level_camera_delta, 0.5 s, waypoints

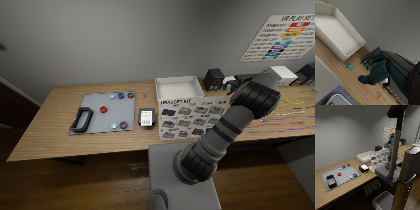R 455 536 485, 0 100 0, -16 0 99, 30, tips 13 18 104, 18 61 105, 3 60 106. Base. Head -5 55. Camera 1540, 0 82 57, 100 0 0

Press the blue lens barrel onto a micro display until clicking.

R313500612500493500499t500499500i500500500m500500500 B500500500
